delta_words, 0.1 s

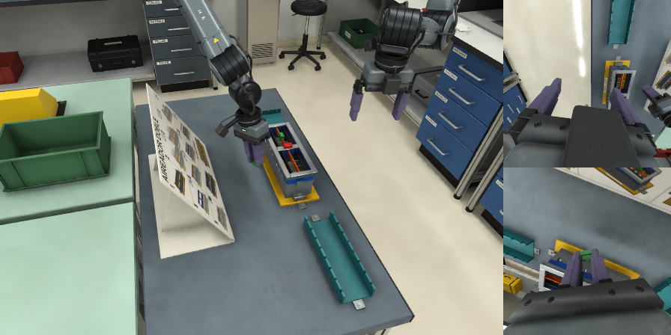R 20 671 776, 15 98 -12, -70 19 68, 20. L 301 477 721, 0 100 0, -100 0 -5, 94. Base. Camera 1631, 1 67 74, 100 -1 0

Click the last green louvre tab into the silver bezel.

R right 22 up 14 away 1 tipaway 5 cw 4 tipright 6 close 20 L right 0 B500500500
